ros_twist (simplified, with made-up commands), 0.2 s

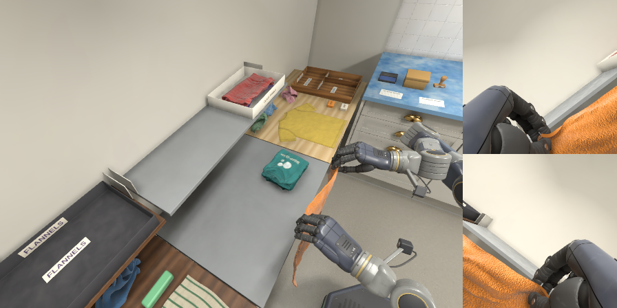R 440 -120 413, 71 18 -68, 66 18 73, 1, tips 16 41 123, 21 58 125, 4 56 124, -13 53 122, -28 54 109. L 456 116 413, 72 -20 -66, -64 17 -75, 0, tips 16 -41 123, 21 -56 125, 4 -56 125, -13 -51 122, -28 -53 109. Base. Camera 429 432 978, 43 -56 -71, -84 -54 -8

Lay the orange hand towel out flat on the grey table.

right_twist: {linear: {x: 0.089, y: 0.002, z: -0.006}, angular: {x: 0.06, y: -0.16, z: 0.00}}
right_gripper: {position: 0.000}
right_thumb: {thumb_x: 0.000, thumb_y: 0.000, thumb_z: 0.000}
right_index: {index_x: 0.000, index_y: 0.000, index_z: 0.000}
right_middle: {middle_x: 0.000, middle_y: 0.000, middle_z: 0.000}
right_ring: {ring_x: 0.000, ring_y: 0.000, ring_z: 0.000}
right_little: {little_x: 0.000, little_y: 0.000, little_z: 0.000}
left_twist: {linear: {x: 0.076, y: 0.002, z: -0.006}, angular: {x: -0.03, y: -0.11, z: 0.00}}
left_gripper: {position: 0.000}
left_thumb: {thumb_x: 0.000, thumb_y: 0.000, thumb_z: 0.000}
left_index: {index_x: 0.000, index_y: 0.000, index_z: 0.000}
left_middle: {middle_x: 0.000, middle_y: 0.000, middle_z: 0.000}
left_ring: {ring_x: 0.000, ring_y: 0.000, ring_z: 0.000}
left_little: {little_x: 0.000, little_y: 0.000, little_z: 0.000}
cmd_vel: {linear: {x: 0.000, y: 0.000}, angular: {z: 0.00}}
